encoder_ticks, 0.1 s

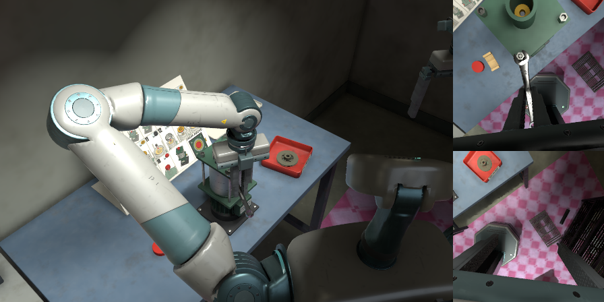R joints 147 55 -114 108 -53 104 -130, 455 -346 418, 1 0 -100, 0 -100 0, 128. L joints 143 41 -120 136 -57 70 87, 385 183 266, 1 0 -100, 15 -99 1, 13. Torso joints 618. Base. Camera -313 318 1088, 71 -10 -69, -14 -99 0
3724,2677,752,3271,1441,3234,571,128,3671,2512,683,3592,1405,2850,3039,13,618,0,0,2048

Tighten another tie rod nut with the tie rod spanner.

3724,2676,752,3271,1441,3234,571,128,3655,2556,703,3595,1391,2895,2865,0,618,0,0,2048
